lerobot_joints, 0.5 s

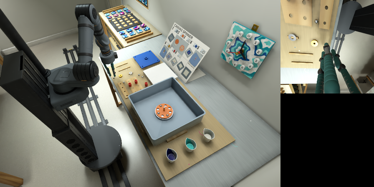R joints 31 -90 42 123 -5 18 93, 358 186 885, 0 0 -100, -63 -78 0, 29. Torso joints 828. Base. Camera 228 -768 1737, 21 60 -77, 90 -43 -9
{"j1.pos": 31.4, "j2.pos": -89.9, "j3.pos": 41.9, "j4.pos": 122.6, "j5.pos": -5.0, "j6.pos": 18.0, "j7.pos": 93.2, "grip.pos": 23, "t1.pos": 828.0, "forward.pos": 0.0, "left.pos": 0.0, "turn_left.pos": 0.0}

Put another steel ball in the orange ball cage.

{"j1.pos": 32.0, "j2.pos": -90.6, "j3.pos": 47.5, "j4.pos": 121.3, "j5.pos": -3.8, "j6.pos": 13.0, "j7.pos": 94.7, "grip.pos": 23, "t1.pos": 828.0, "forward.pos": 0.0, "left.pos": 0.0, "turn_left.pos": 0.0}
